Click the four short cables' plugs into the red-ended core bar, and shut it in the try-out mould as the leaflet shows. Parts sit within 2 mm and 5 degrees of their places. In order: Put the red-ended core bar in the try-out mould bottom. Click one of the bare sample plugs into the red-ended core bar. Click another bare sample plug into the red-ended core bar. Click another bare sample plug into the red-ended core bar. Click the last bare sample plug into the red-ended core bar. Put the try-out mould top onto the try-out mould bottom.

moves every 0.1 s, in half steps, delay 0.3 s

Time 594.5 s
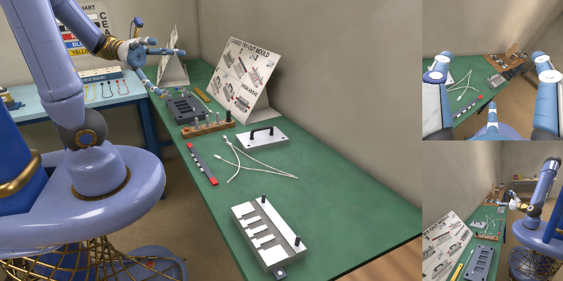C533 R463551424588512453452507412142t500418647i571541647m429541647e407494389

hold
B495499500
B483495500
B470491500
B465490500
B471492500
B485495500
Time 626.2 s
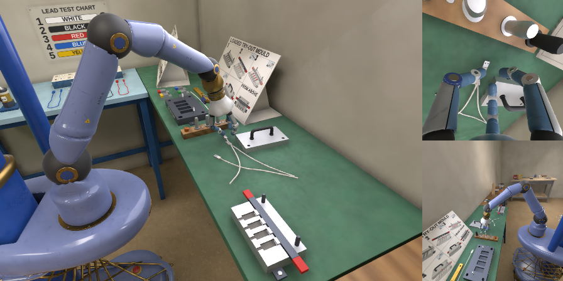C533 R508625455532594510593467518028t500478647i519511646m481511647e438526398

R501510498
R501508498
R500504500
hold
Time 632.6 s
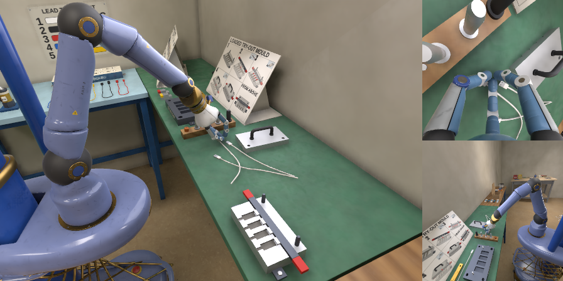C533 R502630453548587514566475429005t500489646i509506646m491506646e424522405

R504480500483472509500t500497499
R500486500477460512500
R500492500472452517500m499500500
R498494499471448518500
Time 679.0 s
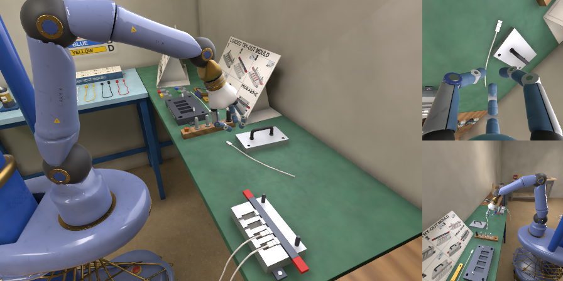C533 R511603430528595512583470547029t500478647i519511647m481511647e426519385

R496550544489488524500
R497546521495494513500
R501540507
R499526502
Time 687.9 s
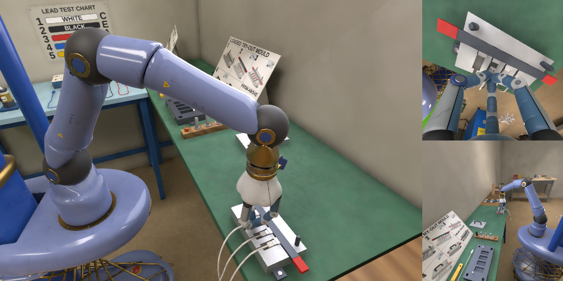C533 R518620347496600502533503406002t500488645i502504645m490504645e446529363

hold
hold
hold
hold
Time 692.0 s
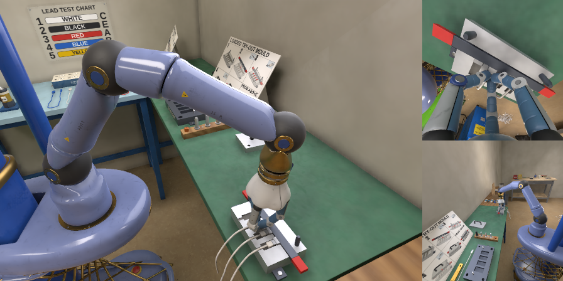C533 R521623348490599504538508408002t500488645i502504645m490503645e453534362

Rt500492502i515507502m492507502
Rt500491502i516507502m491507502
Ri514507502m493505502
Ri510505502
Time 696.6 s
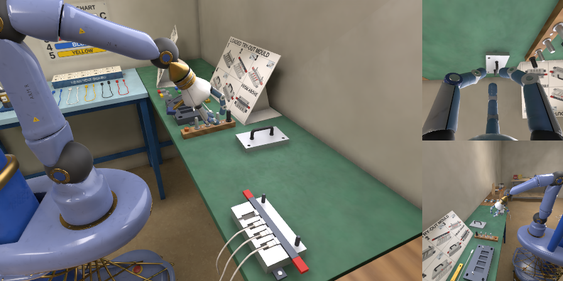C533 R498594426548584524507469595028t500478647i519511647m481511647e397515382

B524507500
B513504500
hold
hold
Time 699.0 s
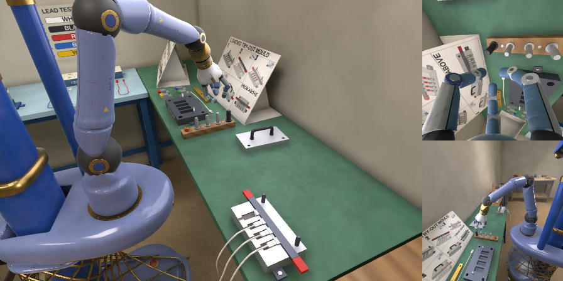C533 R498600481525592529404521518028t500478647i519511647m481511647e440518399

R476538585469462515500
R482542565477470512500
R487546543485480510500
R495542522493490505500
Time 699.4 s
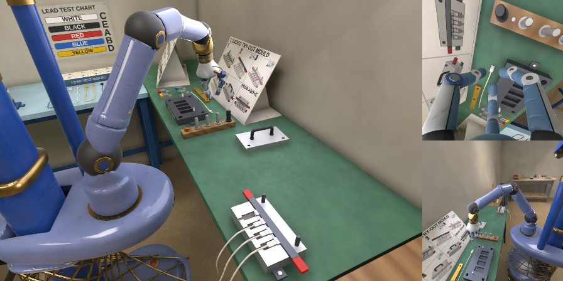C533 R492607501509599512403512478028t500478647i519511647m481511647e459531418

R498536508499496502500
R500526500
R501516498
R500508500
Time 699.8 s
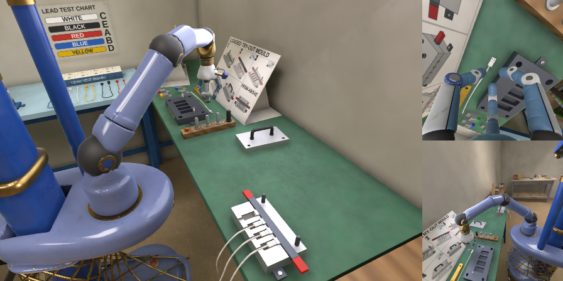C533 R489617511500600499408500460028t500478647i519511647m481511647e465547434

hold
hold
hold
R499508497
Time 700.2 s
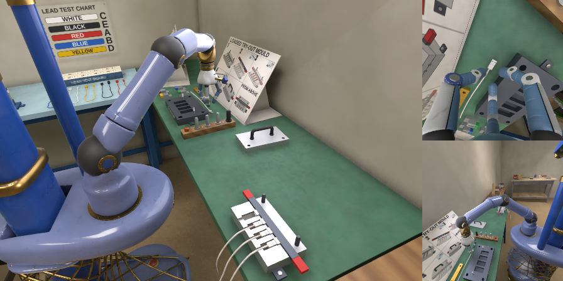C533 R489620511500600500408500460028t500478647i519511647m481511647e465547434

R499520497
R499530497500498500500
R501534498
R501530498
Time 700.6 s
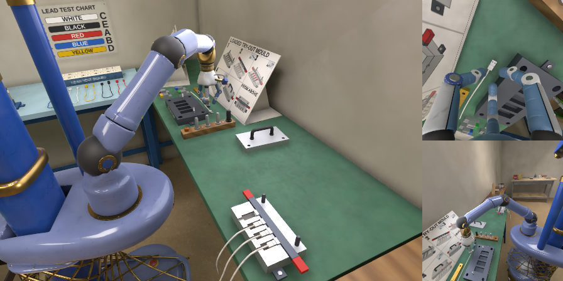C533 R489623511500600500408500460028t500478647i519511647m481511647e466547434

R500522500
R498516499
R498510499
R498506499
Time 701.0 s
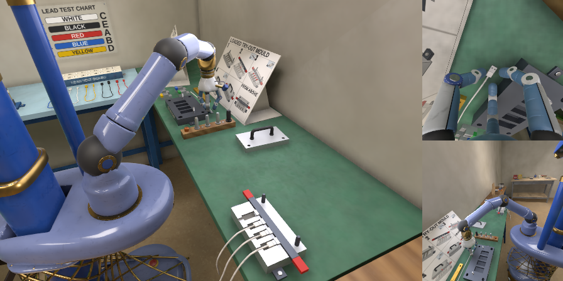C533 R489628510500600500408500460028t500478647i519511647m481511646e467548434

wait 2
R497502501t500506499i496498500m504499500
hold
R495500502t500505500m504499500
R497500501t500504500i496498500m504499500
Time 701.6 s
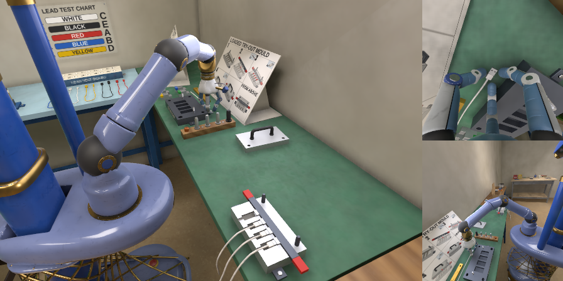C533 R489630510500600500408500460027t500478647i519510646m481509646e467549434

Rt500504500i496498500m504499500
R500502500t500499500m504499500
Ri496498500m500501500
R500502500i496498500
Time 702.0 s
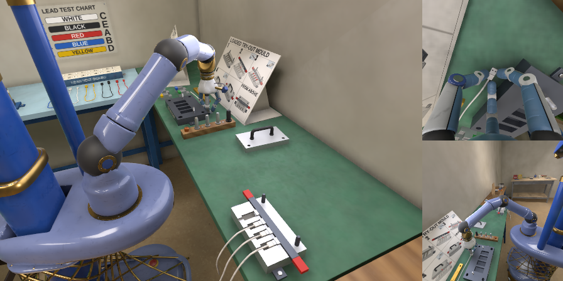C533 R489630511500600500408500460017t500484646i515508646m485507646e467549434

Ri496498500
Ri496497500
Ri496497500
Ri496497500
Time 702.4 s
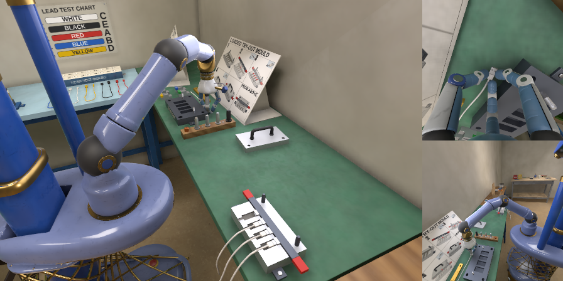C533 R489630510500600500408500460014t500483647i511507647m486507646e467549434

Ri495497500
Rt500501500i498499499m501500500
Rt500506497i493495495m507497497
R499502502
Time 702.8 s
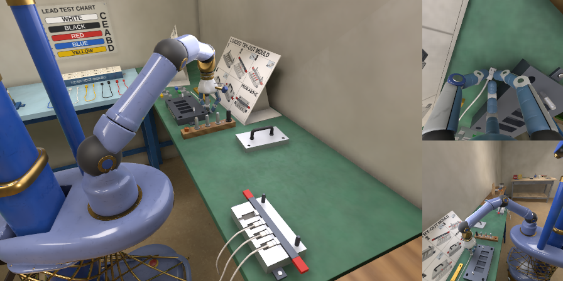C533 R489630510500600500408500460012t500483647i508505647m486507646e467549434

Rt500506497
hold
R500500500t500505499m502498499
Rm503498499
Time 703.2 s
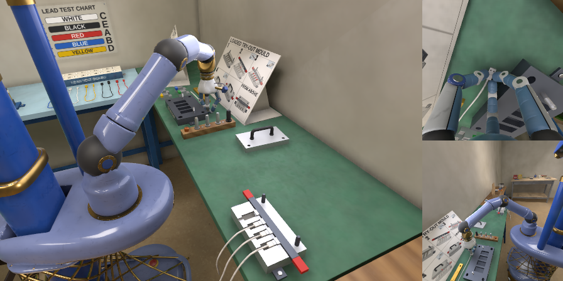C533 R489630510500600500408500460007t500484646i505505646m490506645e467549434

Rt500505498i494495496m504497497
Rt500506498i493494496m506496497
Rt500506497i492494495m507496496
Rt500505498i492493494m508496496
Rt500506497i491493493m509495495
Ri490492492m510494494
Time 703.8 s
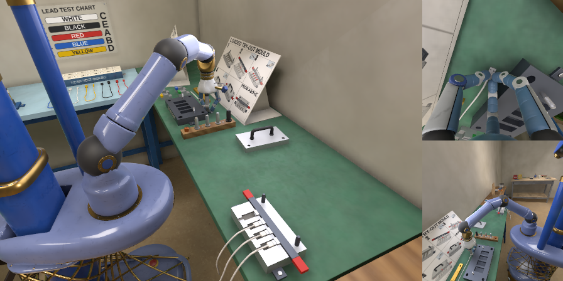C533 R489630511500600500409500460004t500488645i504504645m490506645e467548434

R500496500t500508496i489491492m511494493
R500490500i488491492m512493493
R500476500t500510495i488491491m513494492
R501456498501502498500t500509496i490492492m512495493
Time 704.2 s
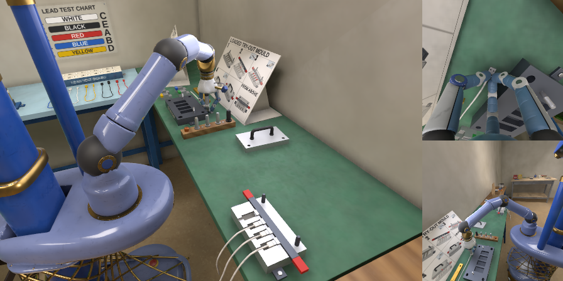C533 R489630511500600500409500460003t500488645i503504645m490505645e467548434

R499434493507504495500
R501412487516510493500
R501398478522516489500
R500390470530522487500
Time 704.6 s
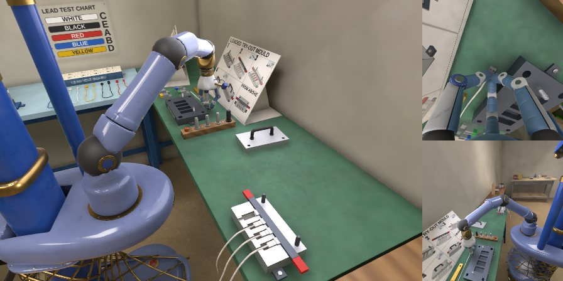C533 R489625510501600501408501460002t500488645i502504645m490504645e466547433

R501394462532530488500
R504406452529538493500
R506428448523548499500i489491491m513494492
R507448442519556506500t500511494i487490490m515493491
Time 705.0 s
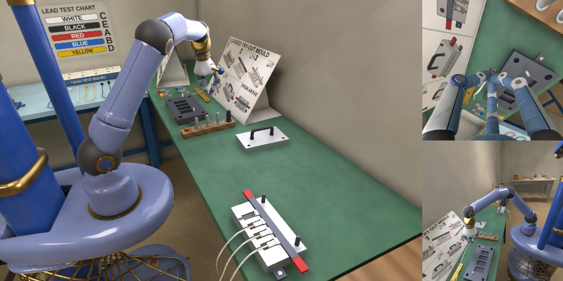C533 R489600506512597520404516476002t500488645i502504645m490504645e454528414

R505460437517560511500t500513493i485489488m517492490
R507464433515562515500t500514492i484489487m518492488
R507464433515562515500
R509466434515562515500
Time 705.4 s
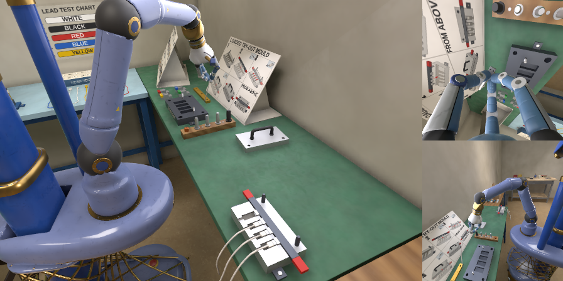C533 R491586494521593530403517516002t500488646i502503644m490504645e440519401

R507466433517564514500
R507466433517562514500
R507466433519562515500
R509466434519562515500
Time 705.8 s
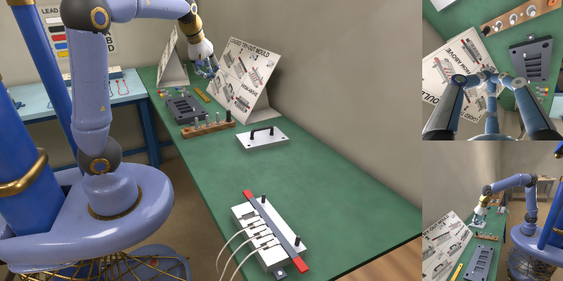C533 R493578480525592530421502561002t500488645i502503644m490504645e427515394

R507466433519562515500
R507468433520560513500
R508470431519562515500
R510476432518562517500
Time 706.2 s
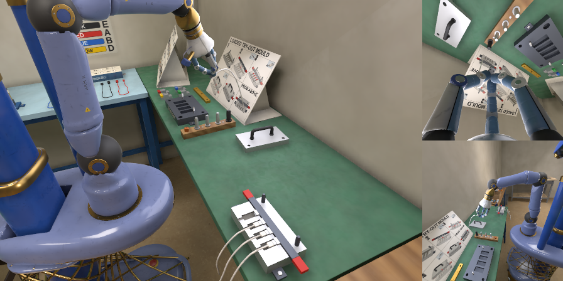C533 R494572467530590531453486587002t500488645i502503644m490504645e418515390

R515484433517562519500
R515492428514562519500
R517498427512562520500
R519498428510562519500
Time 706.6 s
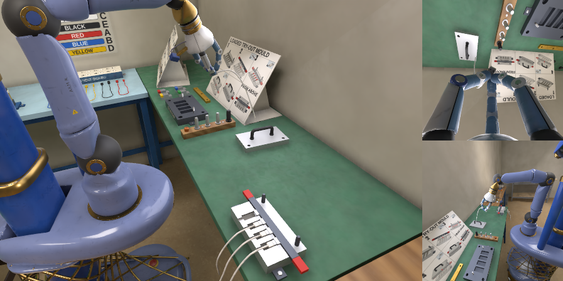C533 R496566452534589530499469595002t500488645i502503644m490504645e408515388

R517500427510562519500
R517500427511564517500
R516500429510564515500
R519500428508564514500
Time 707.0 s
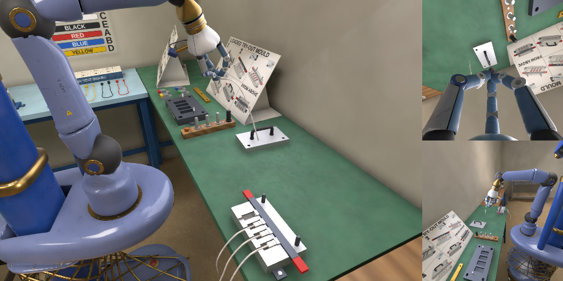C533 R500564437533592523547463580002t500488645i502503644m490504645e406516388

R517500427509564512500
R517500427509566512500
R515500428509566509500
R517502425509566509500
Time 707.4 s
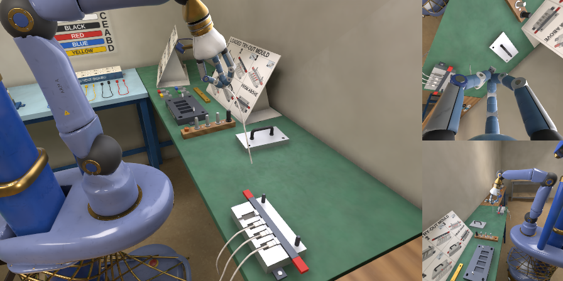C533 R504565419530594514585466540002t500488645i502503644m490504645e407516390

R512504420510566508500
R510508412508566507500
R505512404509566505500
R502514398510566503500
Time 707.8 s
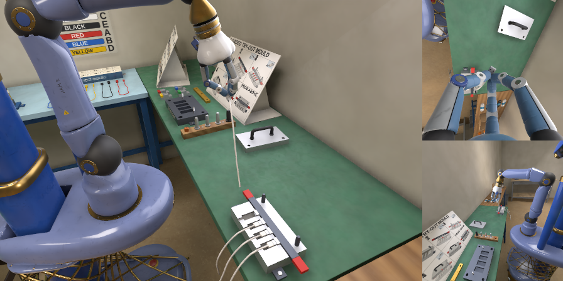C533 R507565404529596508596472497002t500488645i502503644m490504645e409515391

R499516394508566502500
R498518392508564502500
R499522394508564502500
R499526399506562501500
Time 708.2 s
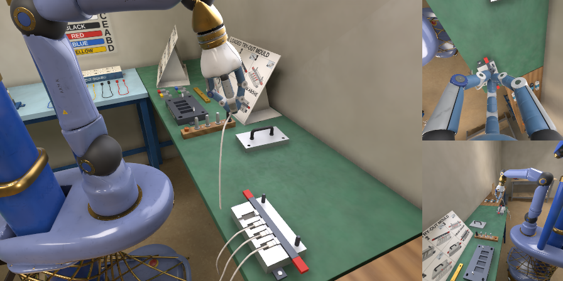C533 R508568381526596501580478444002t500488645i502503644m490504645e412515390

R502538414507554504500
R505556437507540508500
R509578459506526515500
R511596483508512518500
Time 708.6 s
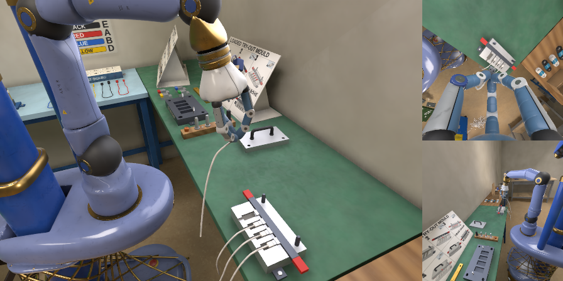C533 R508572360524597495550484415002t500488645i502503644m490504645e416515389

R513608498511504522500
R512610502511500522500
R513602505508498518500
R515588506507498513500
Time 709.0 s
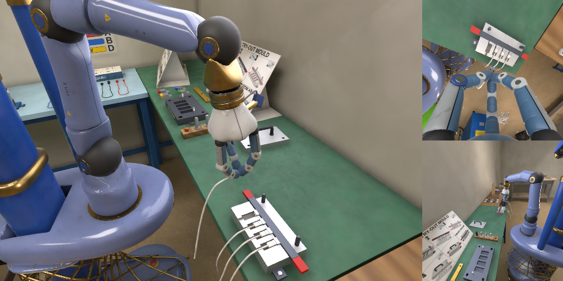C533 R510591351511599498531495405002t500488645i502503644m490504645e431516381

R517572507505500507500e546516471
R515554506
R510534506500500500500
R509520505
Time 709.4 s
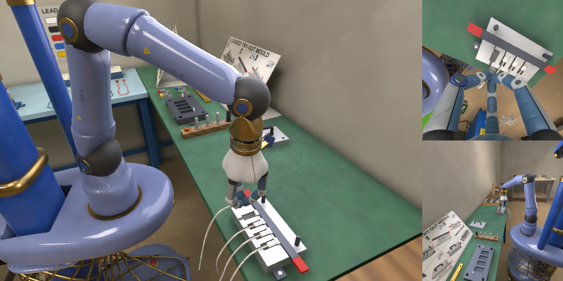C533 R512611352498600504532505405002t500488645i502503644m490504645e442518376

R505510503
hold
R500500500
hold
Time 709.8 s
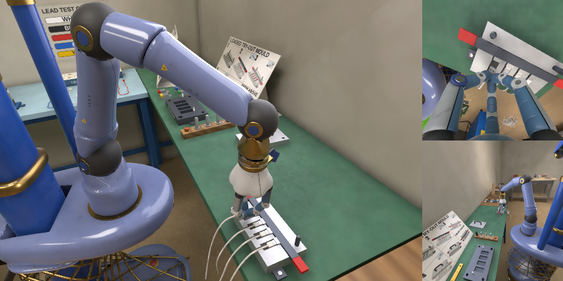C533 R515619353496600505531506405002t500488645i502503644m490504645e448521372

hold
hold
hold
hold
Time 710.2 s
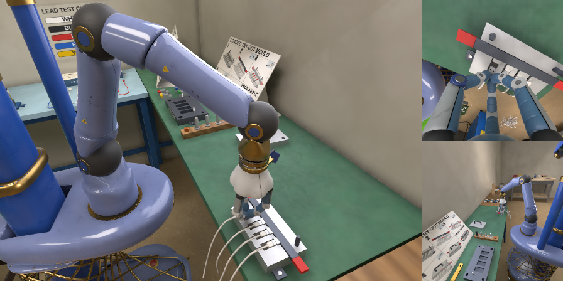C533 R515620353497600505531506405002t500488645i502503644m490504645e448521372

hold
hold
hold
hold
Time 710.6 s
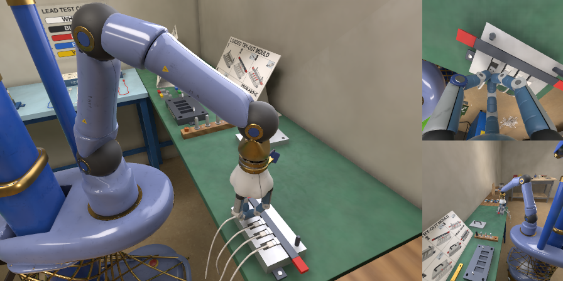C533 R515620353497600505531506405002t500488645i502503644m490504645e448521372

R503504499503498504500
R505508498507494508500
R508512498508492511500
R508512498508492511500
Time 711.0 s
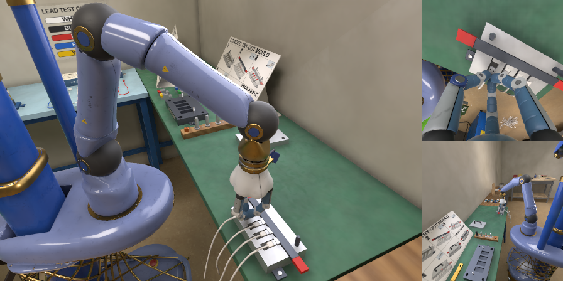C533 R515620353496600505532506405002t500488645i502503644m490504645e449521372

R505510498505494507500
R503508499
R502504501502498501500
hold
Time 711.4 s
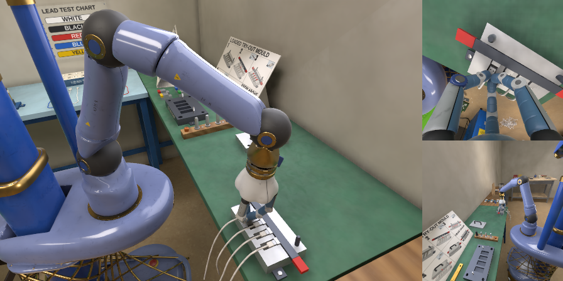C533 R516622353489599510536513408002t500488645i502503644m490504645e454524369

R500500500
hold
hold
R500502500
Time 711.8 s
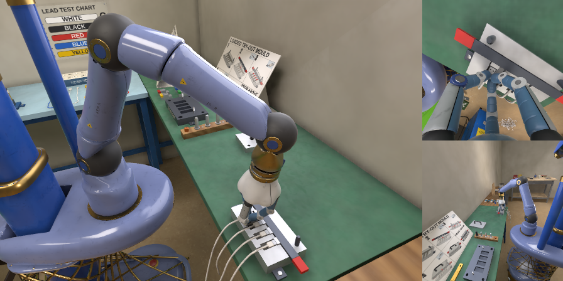C533 R517623353487599511537515408002t500487645i502503644m490504645e455525368

R502502501
R505502503
R507502504
R507502504
R508502502
R510502503
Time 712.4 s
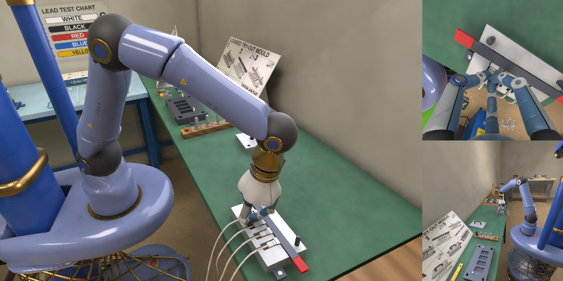C533 R517623353487599511537515408002t500487645i502503644m490504645e456525368

R510502503
R511502504
R511502504
R510502506
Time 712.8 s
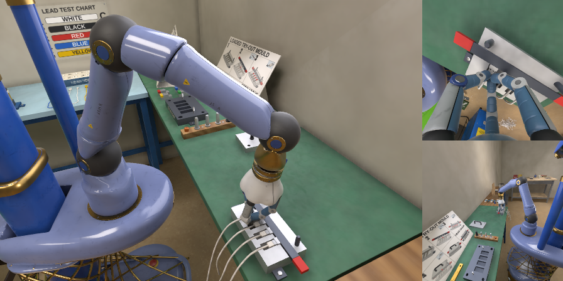C533 R518623354487599511537515408002t500487646i502503644m490503645e457526368

R507502504
hold
hold
R503502502
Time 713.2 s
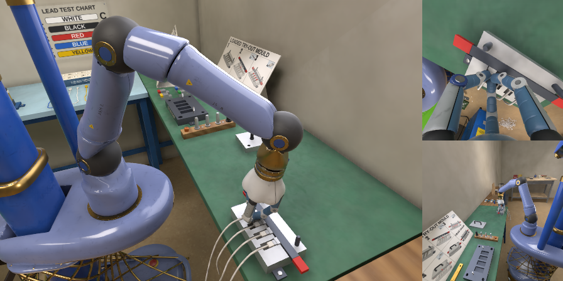C533 R519623354487599511537515408002t500487645i502503644m489503645e457526368

R500502500
R498502499
R497502498
hold
hold
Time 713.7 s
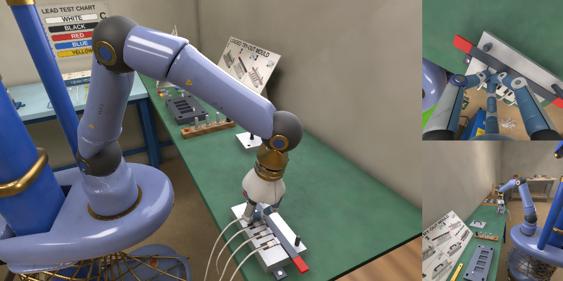C533 R519623354487599511537515408002t500487645i502503644m490503645e457526368

hold
R500500500
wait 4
Rt500512493i487491489m515494490
R498502499t500505497i498497496m507498496
R497502498t500498500i509503501m498503501
Rt500496501i513505502m496505502
Rt500495502i511505503m495505503
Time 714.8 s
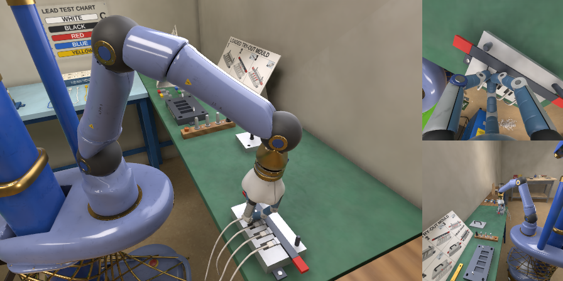C533 R519623354487599511537515408002t500487646i502503644m490503644e457526368

Rt500495502i510505503m494505503
R500500500t500498501i509505504m494505503
R500496500i509505504
R498486499t500501500i508505504m495504503
